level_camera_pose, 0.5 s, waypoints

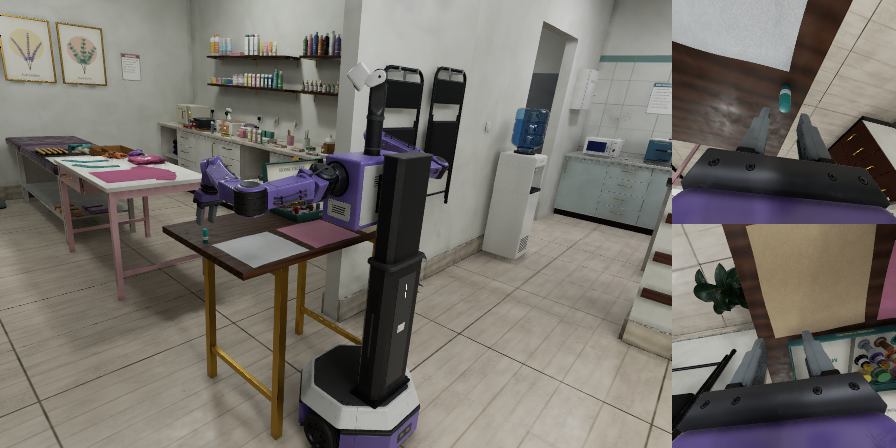R 189 396 1973, 0 100 0, -68 0 -73, 50. L -451 488 1447, -20 97 16, -62 0 -79, 39. Base. Camera 579, 2 31 95, 100 -7 0
R547599743500600500432500427050 L387622612480597516438500421039 B500500500

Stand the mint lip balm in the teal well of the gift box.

L387632612
